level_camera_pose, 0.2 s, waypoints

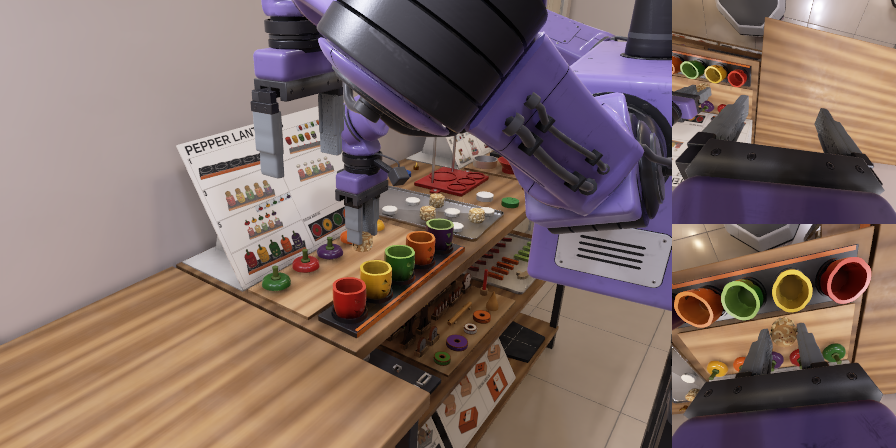R 41 422 882, 0 100 0, -63 0 -78, 37. L -43 188 611, 0 100 0, -62 0 -78, 94. Base. Camera 1341, -1 42 91, 100 2 0
R510606471500600500437500422037 L489547403500600500438500422094 B500500500

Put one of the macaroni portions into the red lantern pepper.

R506606453500600500438500422032
